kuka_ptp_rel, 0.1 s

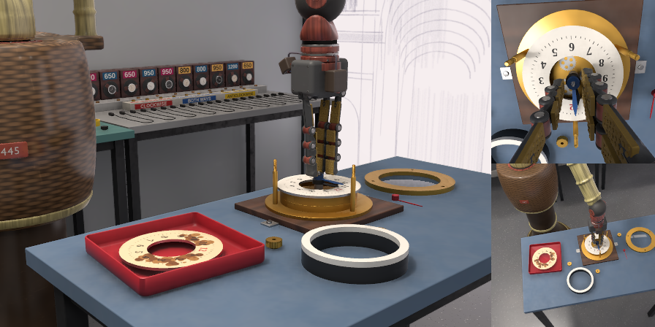R joints -49 40 32 73 0 34 34, 455 487 86, 0 1 -100, -26 97 1, 23. Torso joints 404. Camera 1341 -67 334, -88 41 -23, 43 91 -1

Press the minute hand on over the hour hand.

; hold
